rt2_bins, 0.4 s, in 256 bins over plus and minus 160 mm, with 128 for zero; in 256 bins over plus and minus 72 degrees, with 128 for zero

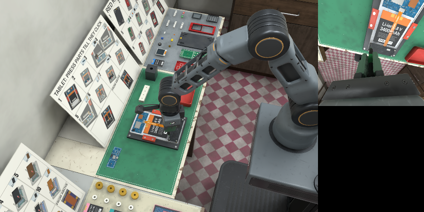R 471 87 110, 0 0 -100, 45 -89 0, 13. Base. Camera 294 742 1121, 19 -57 -80, -96 -30 -1

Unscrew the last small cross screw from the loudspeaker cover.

0 128 128 128 129 128 213 236 128 128 128
